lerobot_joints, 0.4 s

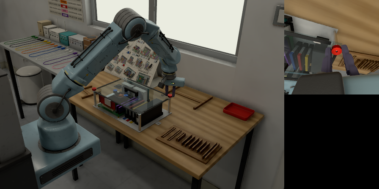R joints 27 44 23 93 -36 55 -39, 605 -116 114, 0 0 -100, 49 -87 0, 21. Torso joints 473. Base. Camera -358 -864 742, 64 61 -46, 69 -72 0
{"j1.pos": 26.6, "j2.pos": 44.2, "j3.pos": 22.7, "j4.pos": 93.0, "j5.pos": -36.1, "j6.pos": 54.7, "j7.pos": -38.6, "grip.pos": 29, "t1.pos": 472.8, "forward.pos": 0.0, "left.pos": 0.0, "turn_left.pos": 0.0}

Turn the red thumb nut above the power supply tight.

{"j1.pos": 26.6, "j2.pos": 44.2, "j3.pos": 22.7, "j4.pos": 93.0, "j5.pos": -36.1, "j6.pos": 54.8, "j7.pos": -38.6, "grip.pos": 51, "t1.pos": 472.8, "forward.pos": 0.0, "left.pos": 0.0, "turn_left.pos": 0.0}
